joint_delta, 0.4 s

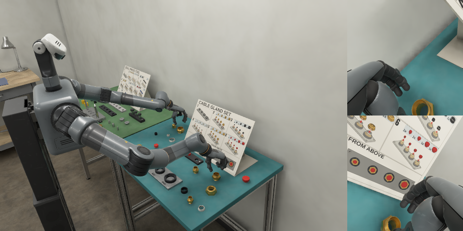R joints 42 52 -64 82 32 -46 63, 675 -273 71, 0 0 -100, 99 -11 0, 38, tips 17 20 123, 26 74 124, 6 74 124, -13 40 67. L joints 47 40 -57 63 40 -44 44, 736 260 78, 0 -1 -100, -100 -4 0, 46, tips 16 -15 123, 26 -78 125, 6 -78 125, -13 -40 67. Torso joints 803. Base. Camera 68 -1247 959, 34 82 -45, 90 -42 -9

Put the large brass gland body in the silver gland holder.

R484470492450478540495499t500500500i500500500r500500500 L500500500501500500500501t500500500i500500500m500500500r500500501 B500500500
